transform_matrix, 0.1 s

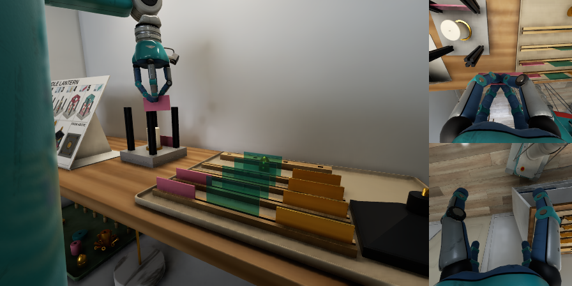R 354 -246 1051, 0 0 -100, 50 86 0, 126, tips 0 -73 123, 72 0 123, 0 72 123, -72 0 123. L 330 553 995, 3 -6 -100, 91 -41 5, 3, tips 0 8 123, 8 0 123, 0 -8 123, -8 0 122. Base. Head 51 12. Camera 136 73 985, 61 76 -21, 78 -63 0
right matrix: -0.863 0.505 0.001 0.354 0.505 0.863 0.000 -0.246 -0.001 0.001 -1.000 1.051; gripper: 0.126; thumb: 0.000 -0.073 0.123; index: 0.072 0.000 0.123; middle: 0.000 0.072 0.123; ring: -0.072 0.000 0.123
left matrix: 0.414 0.910 0.030 0.330 0.909 -0.412 -0.065 0.553 -0.047 0.054 -0.997 0.995; gripper: 0.003; thumb: 0.000 0.008 0.123; index: 0.008 0.000 0.123; middle: 0.000 -0.008 0.123; ring: -0.008 0.000 0.122
base: 0.000 0.000 0.000
head: 0.895 0.213

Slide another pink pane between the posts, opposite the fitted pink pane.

left matrix: 0.421 0.906 0.037 0.320 0.905 -0.418 -0.079 0.606 -0.057 0.067 -0.996 1.018; gripper: 0.000; thumb: 0.000 -0.002 0.117; index: -0.006 0.000 0.114; middle: 0.000 0.006 0.114; ring: 0.006 0.000 0.114
